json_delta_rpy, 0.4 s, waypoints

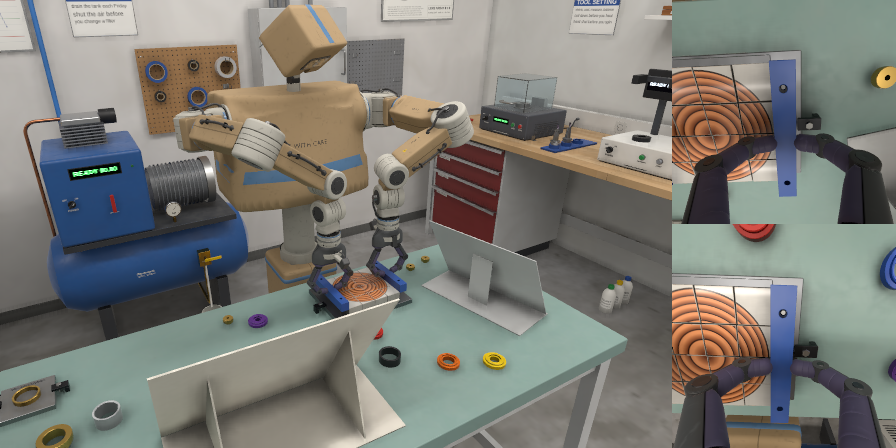R 299 -41 48, 0 0 -100, 1 -100 0, 17, tips 0 -20 130, 0 14 130. L 296 139 49, 2 0 -100, -1 100 0, 17, tips 0 19 130, 0 -15 130. Base. Camera 1250 -511 728, -81 42 -41, 46 89 -1

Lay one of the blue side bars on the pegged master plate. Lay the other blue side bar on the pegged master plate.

{"right": {"position": {"x": 0.1, "y": -0.1, "z": -9.1}, "grip": 0.02, "thumb": {"thumb_x": 0.0, "thumb_y": 6.7, "thumb_z": -3.4}, "index": {"index_x": 0.0, "index_y": -10.1, "index_z": -5.4}}, "left": {"position": {"x": -0.5, "y": 0.4, "z": -10.1}, "grip": 0.02, "thumb": {"thumb_x": 0.0, "thumb_y": -6.4, "thumb_z": -2.8}, "index": {"index_x": 0.0, "index_y": 10.8, "index_z": -5.5}}, "base": {"forward": -0.1, "left": 0.1, "turn_left": 0.0}}
